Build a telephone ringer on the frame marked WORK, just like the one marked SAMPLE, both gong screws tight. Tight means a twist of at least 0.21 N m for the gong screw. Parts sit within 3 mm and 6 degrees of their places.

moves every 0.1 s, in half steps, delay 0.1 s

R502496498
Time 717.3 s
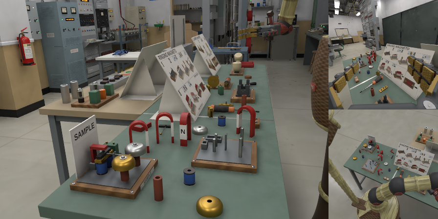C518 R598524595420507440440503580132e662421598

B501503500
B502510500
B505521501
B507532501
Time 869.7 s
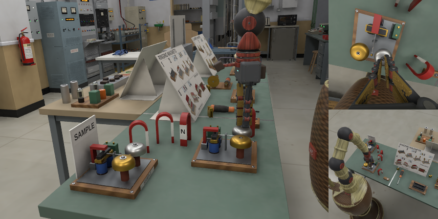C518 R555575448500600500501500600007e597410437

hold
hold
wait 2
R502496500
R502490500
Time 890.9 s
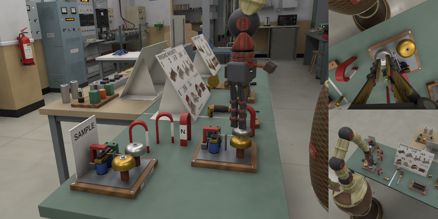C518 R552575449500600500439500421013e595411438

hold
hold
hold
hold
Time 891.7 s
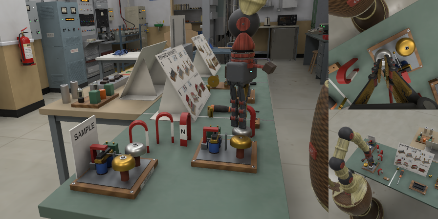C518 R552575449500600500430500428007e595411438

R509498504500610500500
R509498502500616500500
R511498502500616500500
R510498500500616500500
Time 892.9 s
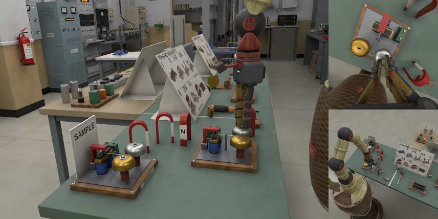C518 R555575448500600500488500599007e597410437

hold
R502496502500502500500
hold
hold
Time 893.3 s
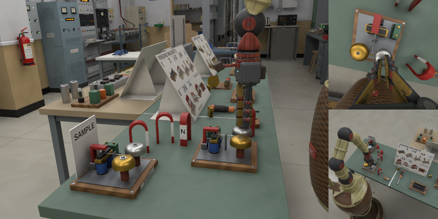C518 R555575448500600500501500600007e597410437

R502496502500500500510
R502496502500500500507
hold
hold
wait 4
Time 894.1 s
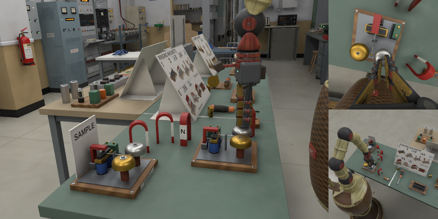C518 R555575448500600500501500600008e597410437

hold
hold
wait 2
R502486500
R502470502
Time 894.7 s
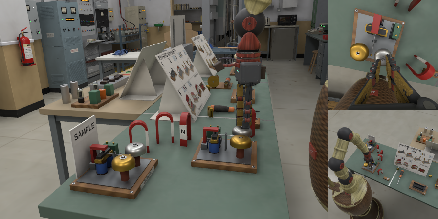C518 R555575448500600500501500600014e597410437

R505450507500494500500
R512440518500488500500
R527444552500482500500
R542458588500478500500
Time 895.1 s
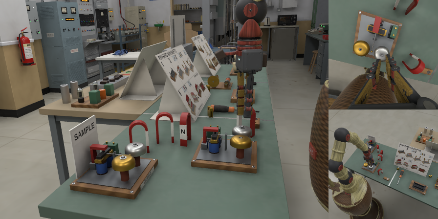C518 R557566450500600500496500600015e604405435

R553478612500476498500
R554490620500474498500
R557498621502474498500
R559498623502474498500
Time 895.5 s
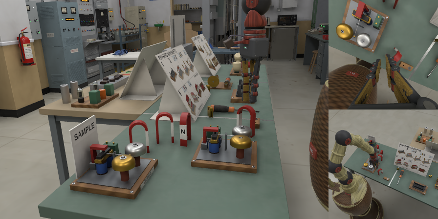C518 R566562472499600499479501598015e612403442

R559500621504472497500
R558506619504472499500
R554530609504474499500
R547554595504474497500
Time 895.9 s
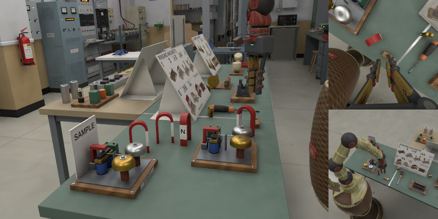C518 R576562492499600499463501593015e615404453

R530576559504476497500
R513580526504480497500
R504566501504486499500
R501544496502490500500
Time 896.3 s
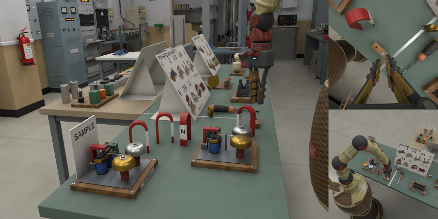C518 R583577506500600499448501586015e611413468

R501520496
R502506498502498500500
hold
hold
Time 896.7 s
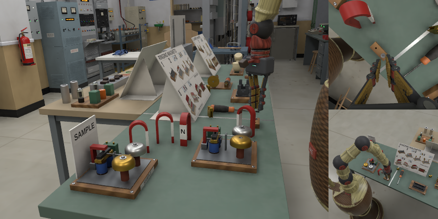C518 R583581506501600499445501584015e608417471

hold
R502498500
hold
R502498498
R501498496
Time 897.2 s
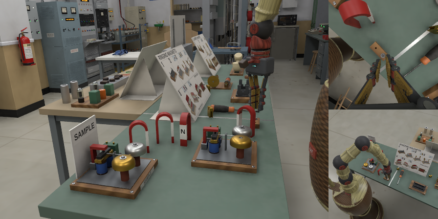C518 R583582506501600500445501584015e608417471

hold
hold
hold
R502510498
R502522498
